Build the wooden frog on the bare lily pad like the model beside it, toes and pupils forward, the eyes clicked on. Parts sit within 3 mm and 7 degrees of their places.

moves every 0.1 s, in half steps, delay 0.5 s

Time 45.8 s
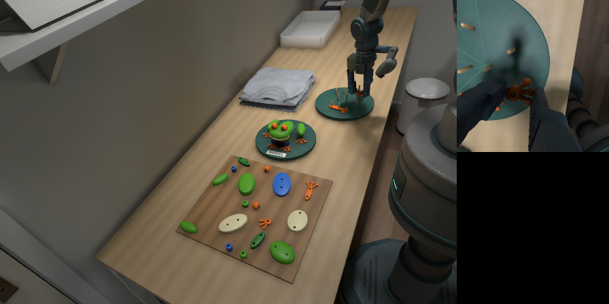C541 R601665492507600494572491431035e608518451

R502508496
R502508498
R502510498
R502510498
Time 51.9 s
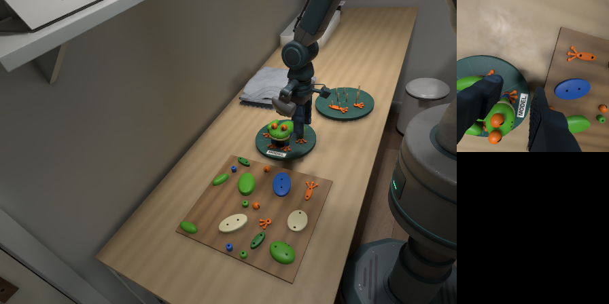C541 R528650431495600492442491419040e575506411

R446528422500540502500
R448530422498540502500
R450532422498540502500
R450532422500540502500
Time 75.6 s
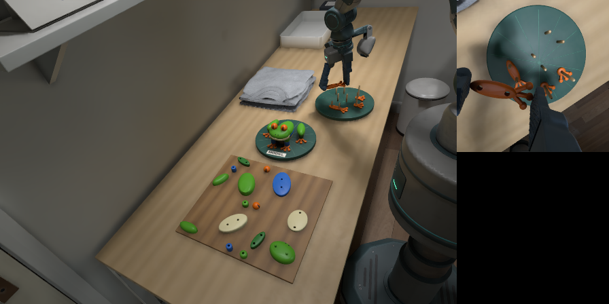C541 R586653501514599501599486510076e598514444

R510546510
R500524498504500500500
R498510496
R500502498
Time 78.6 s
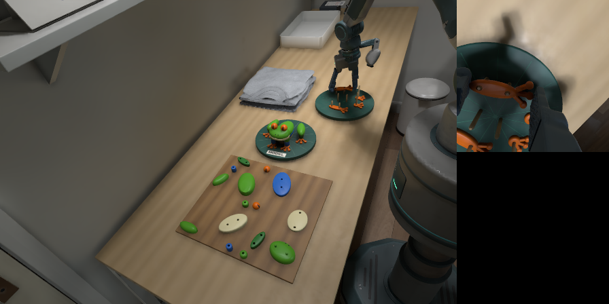C541 R601674520514599498598486485076e605535465

R500508498
R500508496
R500508496
hold
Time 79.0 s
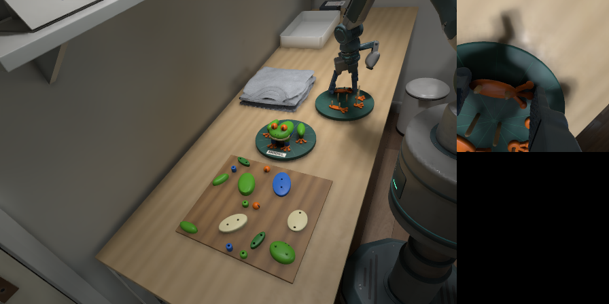C541 R601676520514599498598486486076e604537466

hold
R500498498500500500500
hold
hold
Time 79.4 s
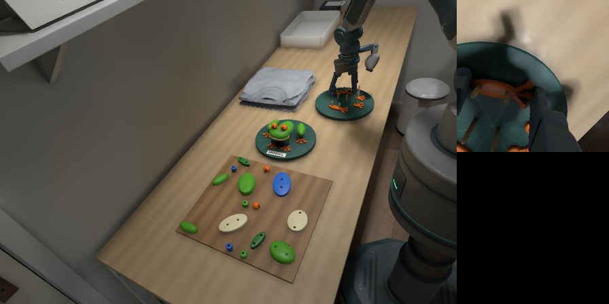C541 R601678520514599498598486486076e604538467

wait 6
R502498498500500500510
R502498498500500500506
hold
R500496498
hold
hold
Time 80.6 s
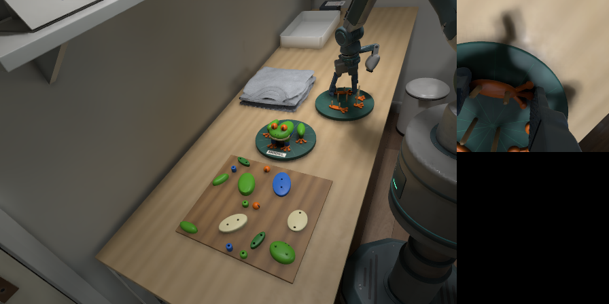C541 R601679520513599499598487485076e605538467

hold
hold
R502498496
R502496496502500498500
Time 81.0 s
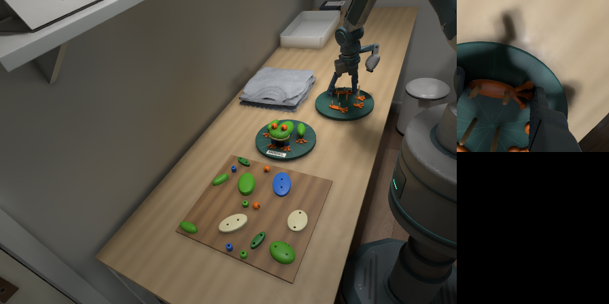C541 R601679520513599498598487485082e605538467

R502478498
R502456498
R502426498500502502500
R500408496500504502500
R481404485500506502500
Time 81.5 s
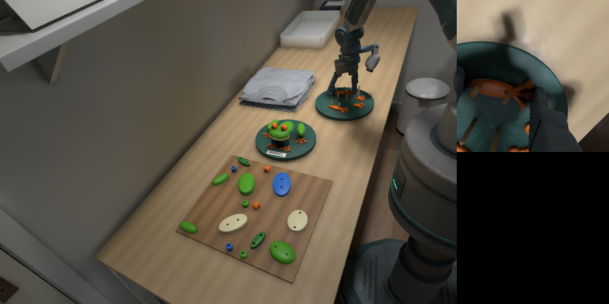C541 R601679520514599499598486485082e605538467

R456416466498508500500
R432444451498510500500
R417470440500510502500
R413486434500508502500
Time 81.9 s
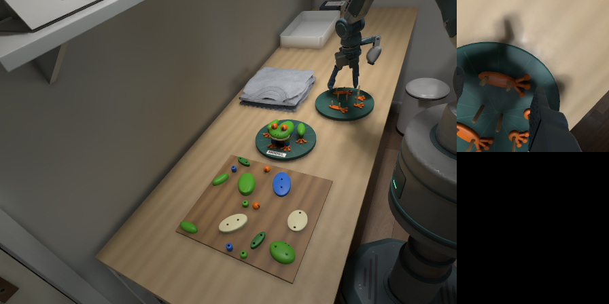C541 R601668520514599499598486485082e605532463

R413488432500508502500
R411486434500510502500
R411486434498510502500
R411488434498508502500
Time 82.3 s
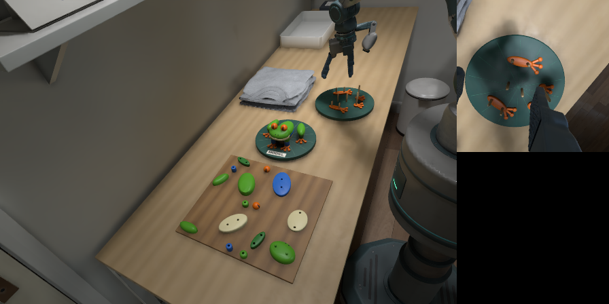C541 R590654513513599498597487479082e603521453

R411490434500508504500
R411492432500510504500
R411494432500510504500
R411496434500508502500
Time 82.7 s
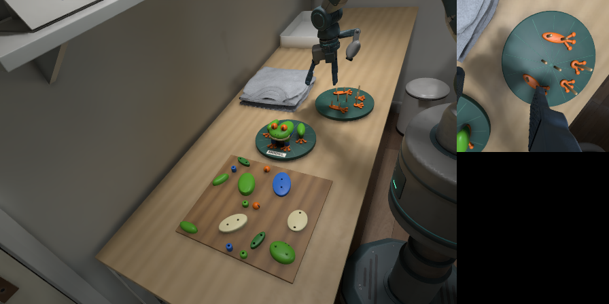C541 R571651499512599498595488472082e594517445

R411498434498508502500
R409498434498510504500
R411498434500510504500
R411498434500508504500
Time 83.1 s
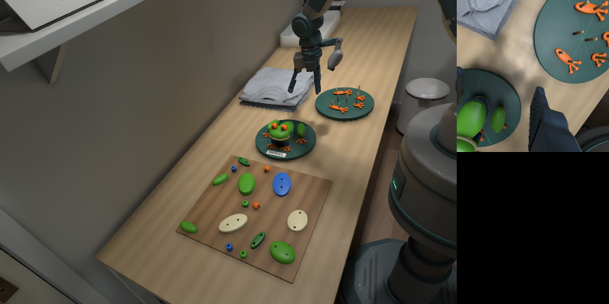C541 R555650488511599498594489467082e585515438

R411498432500508502500
R409498434500510502500
R411498434500510504500
R411500434500508504500
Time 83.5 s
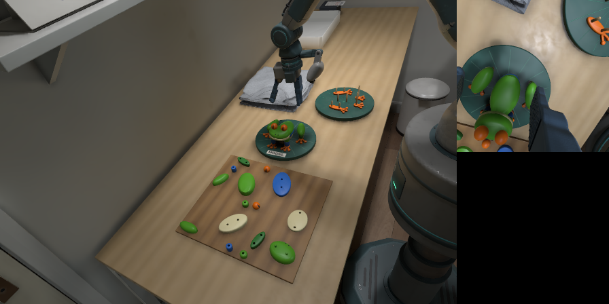C541 R533650473509600497591491460082e575516431

R411504434500508504500
R413514436500508502500
R415526438500510502500
R419540440500510504500
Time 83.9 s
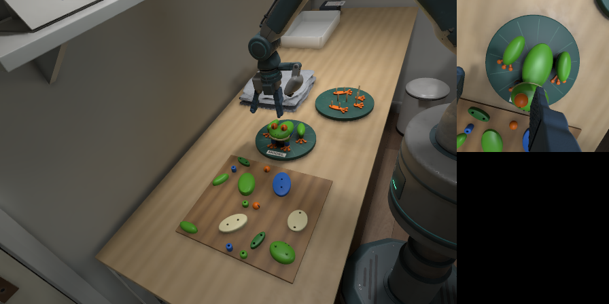C541 R514650459508600497588491454082e566518424

R423550442500508504500
R429554447500508504500
R436554453500508504500
R454544466500506504500
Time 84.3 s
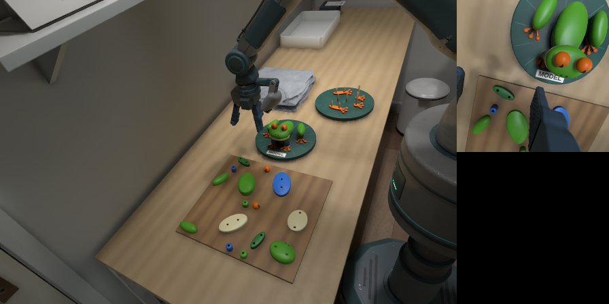C541 R495652446507600497586493449082e556524417

R473530479500504502500
R490514492
R496506496
hold
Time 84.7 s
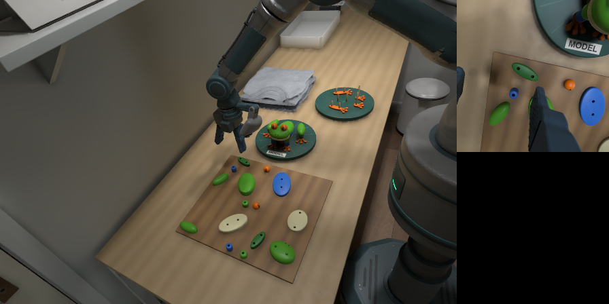C541 R479663434505600497582494443082e544535412

hold
hold
hold
hold
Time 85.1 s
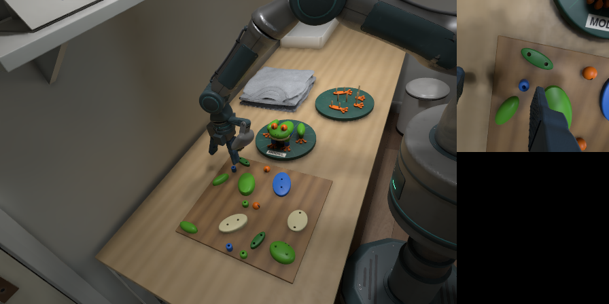C541 R474669430505600497581494441082e539542410

R504498502
hold
R504496502
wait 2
R502510498500500500460
R500524498500500502460
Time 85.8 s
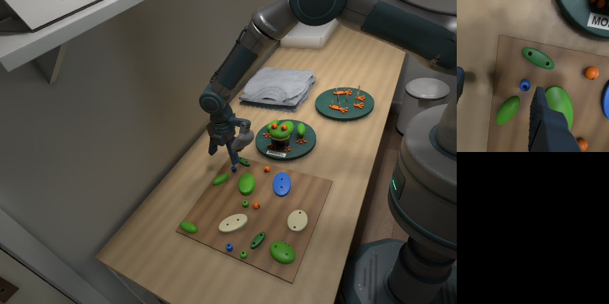C541 R473669430504600497581495441082e539542410

R500532496498500502460
R502532498498500500466
R502530498
R502528498
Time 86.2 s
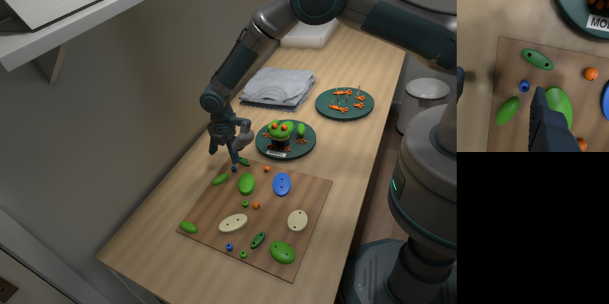C541 R474669430504600497581495441082e539542410

R502524498
R502518500
R502510500
hold
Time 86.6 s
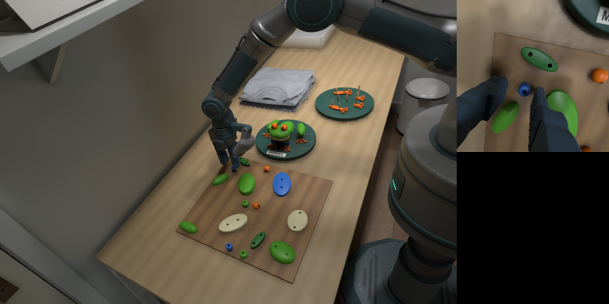C541 R473675430504600496581495441025e537546411

hold
hold
R502496500500500500489
hold
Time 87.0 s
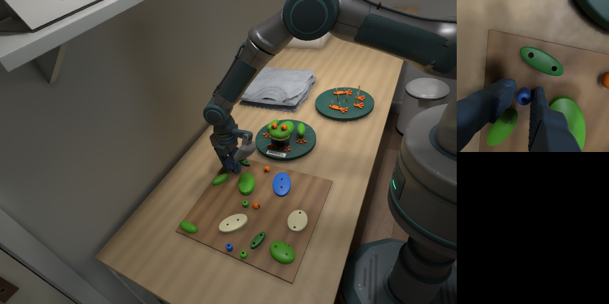C541 R473681430504600496581494441024e535550411

hold
hold
hold
hold
R502498500500500500495
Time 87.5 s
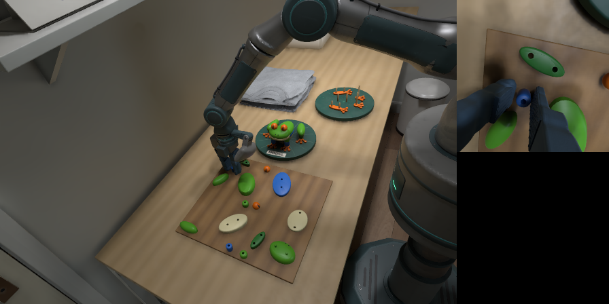C541 R473681430504600496581494441024e535550411

hold
hold
R504478500
R506456502
R518430509
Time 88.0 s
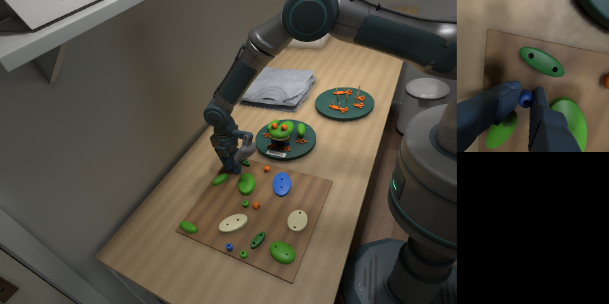C541 R473681430504600496581494441017e535550411

R537416516500502500500
R555412527
R568418535
R576426540500502498500
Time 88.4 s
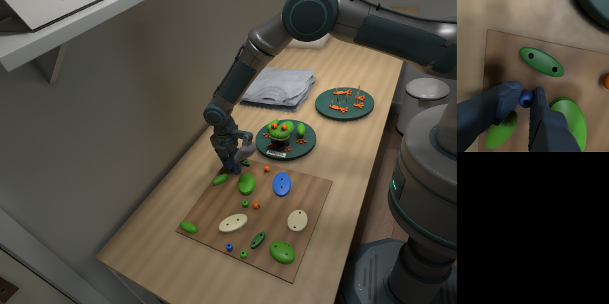C541 R473680430504600496581494441017e535550411

R582434542
R588450544
R594466548500502498500
R598482549
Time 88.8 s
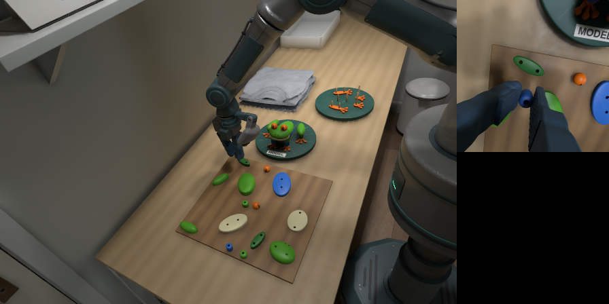C541 R480665433503600497580495440017e544536412

R599492551
R600498549
R600498549500502500500
R600496549
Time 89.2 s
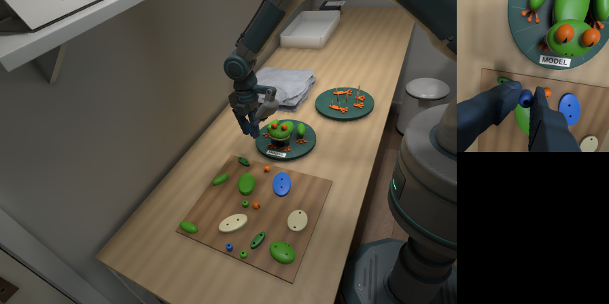C541 R496651442503600496580495440017e557522415

R600496549502502498500
R598498549502502498500
R598498549
R598498549
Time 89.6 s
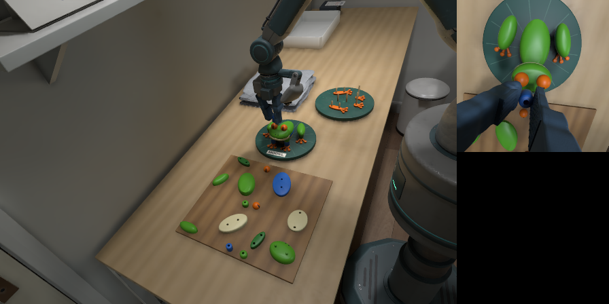C541 R517649453503600496579495439017e568515420

R600500549502502498500
R600504549
R598506549500502498500
R598510549
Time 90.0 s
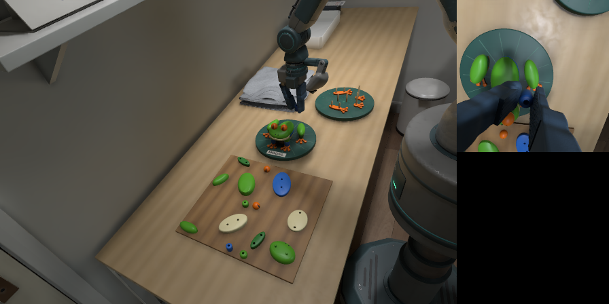C541 R538649463503600496578495438017e578511426

R598514549502502498500
R596516548502502498500
R596518548
R592522548
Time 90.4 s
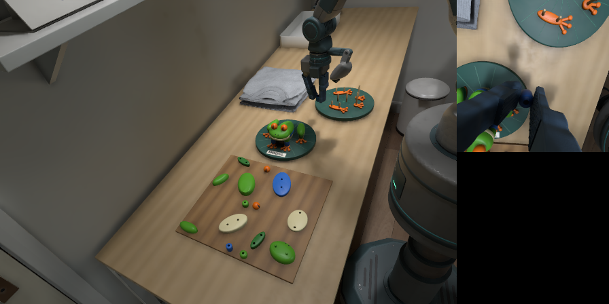C541 R558650474503600496577495437017e589509432

R584524544502502498500
R561522529
R539518518
R518512507
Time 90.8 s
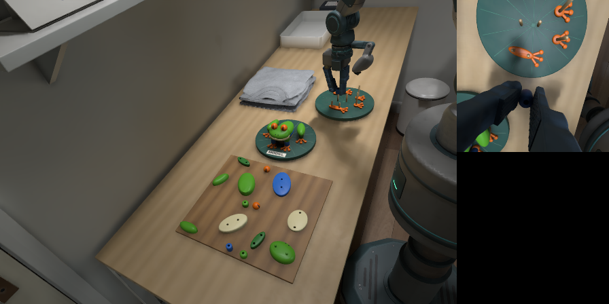C541 R579653485503600496577495436017e598511439

R508504504
hold
hold
hold
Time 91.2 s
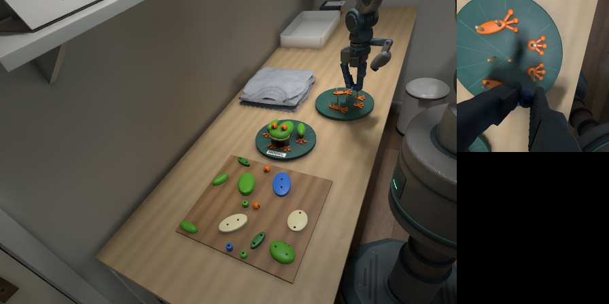C541 R596658494504600496576494435017e607514447

hold
hold
R500498494
hold
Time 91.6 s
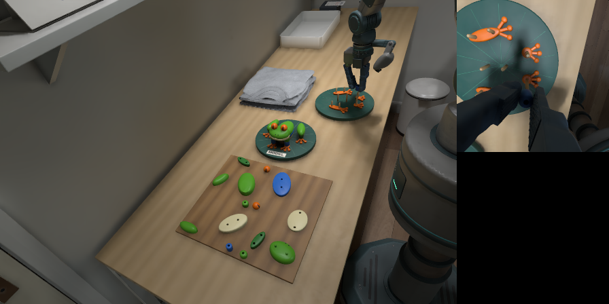C541 R598660495505600496576494435017e608516449

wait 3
R502502498
R504506500
R504508500500500502500
R502508498
R502510498
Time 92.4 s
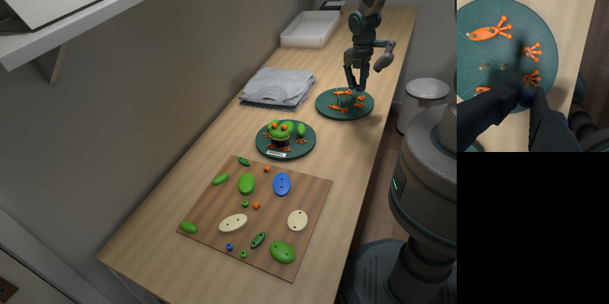C541 R598660495505600496576494435017e607515448

R502510498
R500508498
R500508498
R502508496
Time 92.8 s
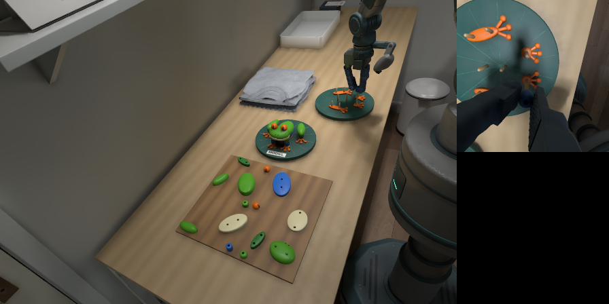C541 R598662495504600496576495435017e608516450

R502510498
R502508498
R500508498
R500508498
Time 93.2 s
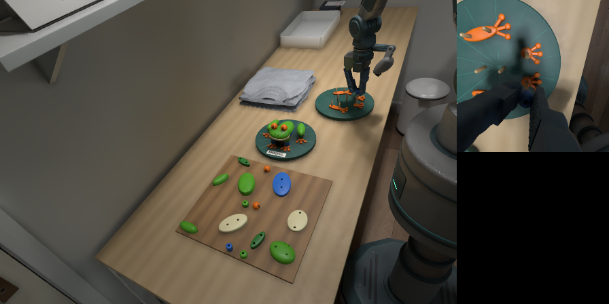C541 R598664495504600496576495435017e607518451

R502510498
R502510498
R502510498
R500508498
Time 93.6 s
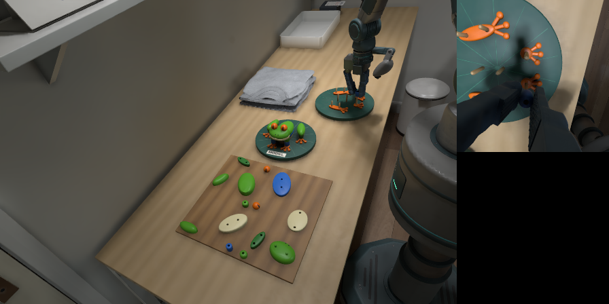C541 R598667495504600496576495435017e607519453

R500508498
R502508496
R502508496
R502508496
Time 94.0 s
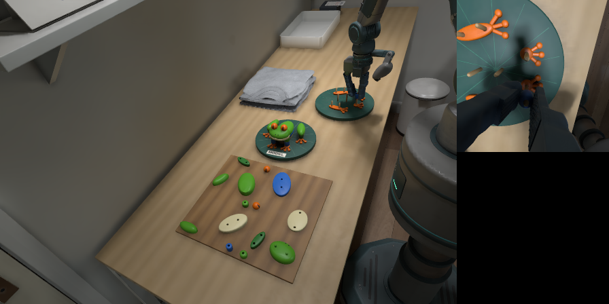C541 R598669495504600496576495435017e607521454

R500510498
R500510498
R502508498
R502508498
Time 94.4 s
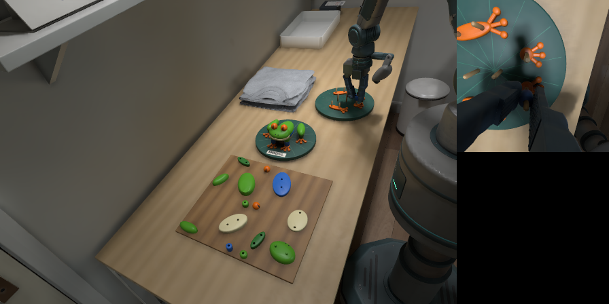C541 R598671495504600496576495435017e606523456

R502508498
R500510498
R500508498
hold
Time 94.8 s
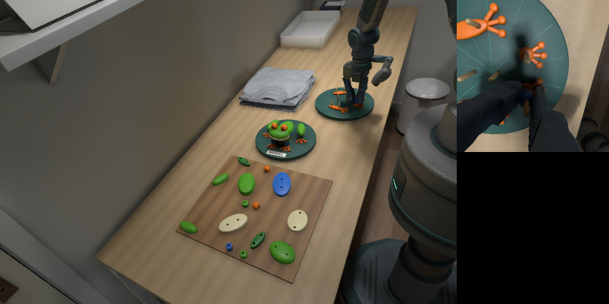C541 R598674495504600496576495435017e606524457

R502500498
hold
hold
R500498498
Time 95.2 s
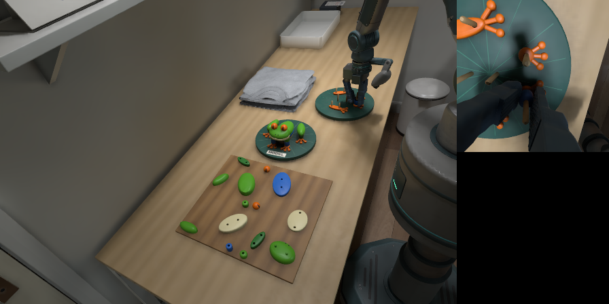C541 R598676495504600496576495435017e606526458

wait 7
R500498498500500500510
R500498498500500500505
hold
hold
hold
hold
R502496498
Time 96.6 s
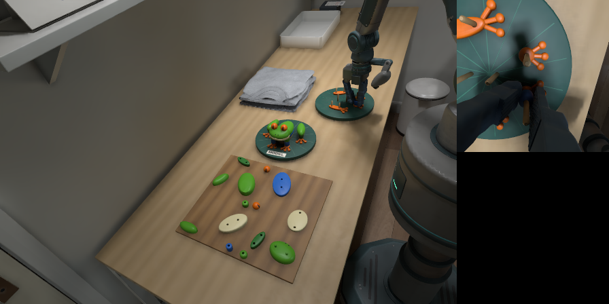C541 R598676495504600496576495435017e606526459

R504492496
R504476496
R502454496
R496426492
R485410485
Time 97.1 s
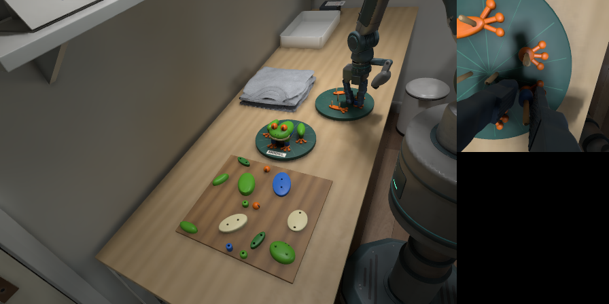C541 R598676495504600496576494435022e605526459

R458420466
R433444445
R419464432500498500500
R415474428
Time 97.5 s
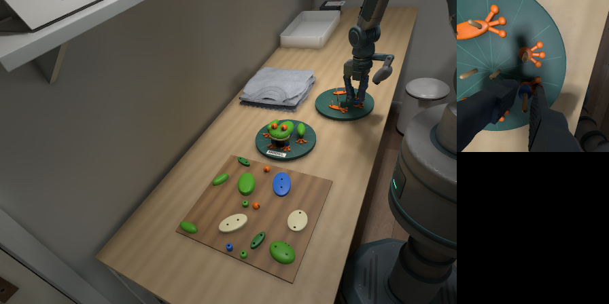C541 R598670495504600496576495435022e606523456

R414478426
R414480426
R414484424498498500500
R412486424
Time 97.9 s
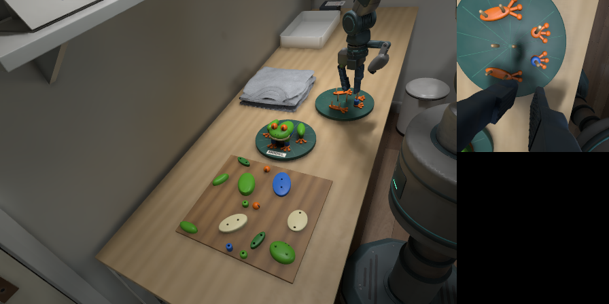C541 R588656487504600497576495435022e604512443

R414490422
R416492420500498502500
R416496420
R416498420
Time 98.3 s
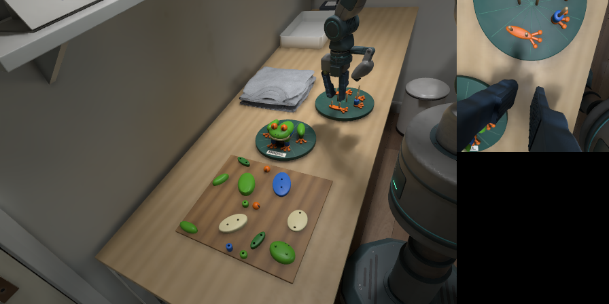C541 R570652472504600497577495436022e595507432

R416500418
R418500418498498502500
R418500416
R420500416
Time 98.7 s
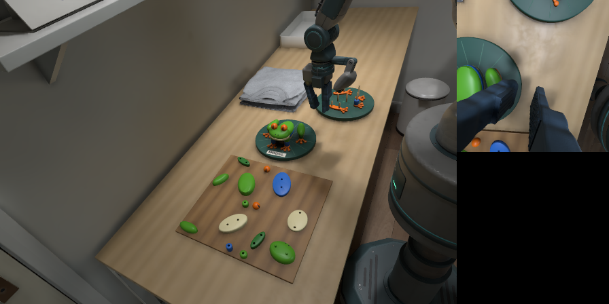C541 R553650456505600497578495437022e586506423

R422502414
R422504414498498502500
R424506411
R426510411
